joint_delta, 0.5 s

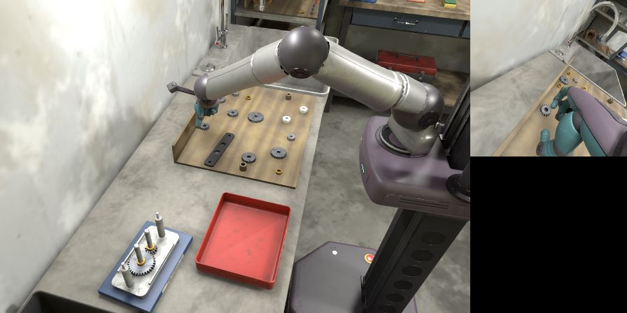R joints -20 62 -40 80 -4 32 93, 658 -141 941, 17 2 -99, 11 -99 0, 27, tips 16 18 107, 16 76 107, 7 44 74, -10 40 66, -22 39 59. Torso joints 771. Base. Camera 357 810 1697, 13 -72 -68, -98 -20 1

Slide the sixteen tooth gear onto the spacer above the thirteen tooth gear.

R561579496427532531541501t500500501i499501500m500500499r499500500l501500500 B500500500
